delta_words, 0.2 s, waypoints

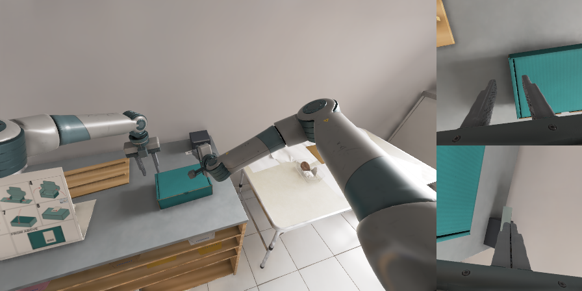R -111 541 622, -44 41 80, -20 -91 36, 0. L -305 582 539, 0 100 0, 94 0 33, 47. Base. Camera 719, 0 63 78, 100 0 0

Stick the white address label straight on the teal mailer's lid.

R left 17 down 9 near 69 tipaway 0 close 1 L right 0 B500500500
